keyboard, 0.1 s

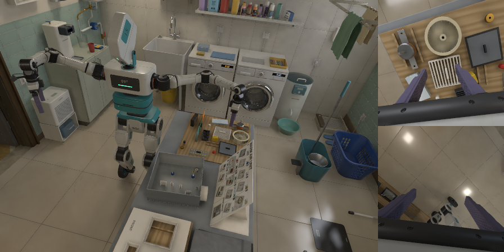R -844 836 1208, 0 100 0, -39 0 92, 128. L 376 975 1334, -1 100 0, -34 0 -94, 74. Base. Camera 1105, 4 61 79, 100 -7 0

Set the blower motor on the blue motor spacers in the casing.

L> d17 f1 w16 q2
